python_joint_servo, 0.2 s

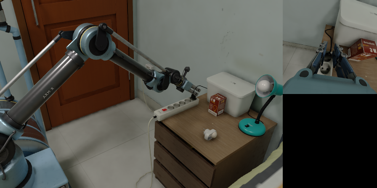R joints -95 58 130 -8 39 9, 192 1053 95, 2 78 -62, 100 -2 0, 25. Camera 1052 69 843, -70 49 -52, 57 82 0
arm.servo_j([-1.649, 1.008, 2.276, -0.136, 0.677, 0.153])
arm.gripper.move(0.025)

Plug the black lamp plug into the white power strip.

arm.servo_j([-1.649, 1.019, 2.280, -0.133, 0.688, 0.149])
arm.gripper.move(0.015)
